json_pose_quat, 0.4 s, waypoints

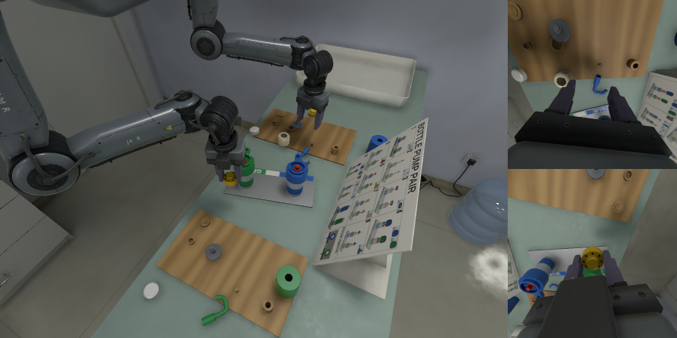R 217 -42 164, 1 0 -100, -93 -37 -1, 39. L 324 319 134, 0 -1 -100, 97 -23 0, 60. Base. Camera 507 -407 724, -33 56 -76, 89 46 -4
{"right": {"position": [0.217, -0.042, 0.164], "rotation": [0.002, -0.829, 0.560, -0.004], "gripper": 0.039}, "left": {"position": [0.324, 0.319, 0.134], "rotation": [0.004, 0.783, 0.622, -0.003], "gripper": 0.060}, "base": [0.000, 0.000, 0.000]}

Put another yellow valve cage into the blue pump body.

{"right": {"position": [0.205, 0.025, 0.190], "rotation": [0.000, -0.857, 0.515, -0.001], "gripper": 0.023}, "left": {"position": [0.302, 0.435, 0.107], "rotation": [0.002, 0.647, 0.762, 0.000]}, "base": [0.000, 0.000, 0.001]}
